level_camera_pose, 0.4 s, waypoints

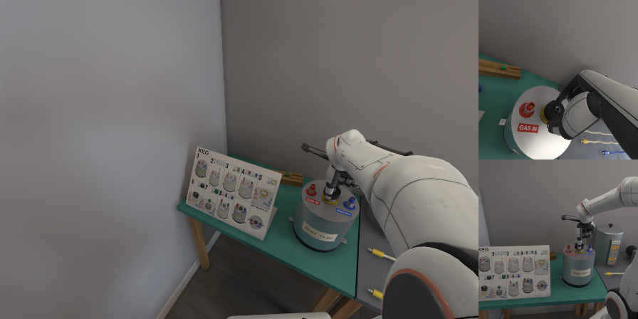R 348 524 492, 1 100 1, 72 -1 69, 32, tips 21 29 176, 21 101 178, 9 64 89, -15 61 79, -31 59 72. Base. Camera 787, 0 61 79, 100 0 0
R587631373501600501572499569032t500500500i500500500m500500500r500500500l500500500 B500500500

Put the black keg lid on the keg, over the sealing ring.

R587633373502600501572498569017t501512498i501488498r500501500l501500500
